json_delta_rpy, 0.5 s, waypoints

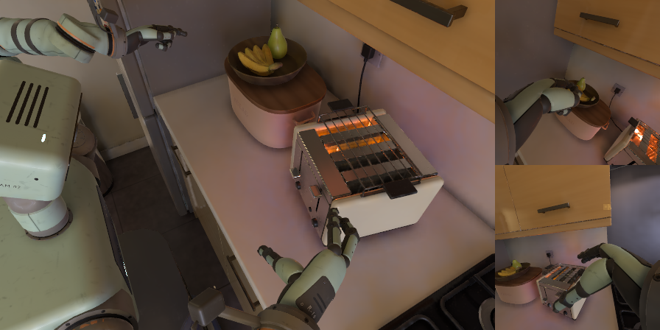R 346 -243 402, 28 82 -49, 95 -15 29, 81, tips 13 -10 103, 18 89 104, 3 90 105. L 366 275 399, 75 -48 -46, -53 -85 3, 0, tips 28 -68 79, 24 -93 101, 4 -33 58. Camera 211 -392 758, 28 60 -75, 89 -46 -4

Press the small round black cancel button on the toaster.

{"right": {"position": {"x": -0.3, "y": -0.1, "z": 0.1}, "rotation": {"roll": 0.0, "pitch": -0.1, "yaw": 0.0}}, "left": {"position": {"x": 13.5, "y": -14.4, "z": -11.5}, "rotation": {"roll": 2.1, "pitch": 4.0, "yaw": -7.5}, "thumb": {"thumb_x": 0.1, "thumb_y": 2.1, "thumb_z": 0.6}, "index": {"index_x": 0.0, "index_y": 0.3, "index_z": 0.0}, "middle": {"middle_x": 0.0, "middle_y": -1.1, "middle_z": -4.3}}}
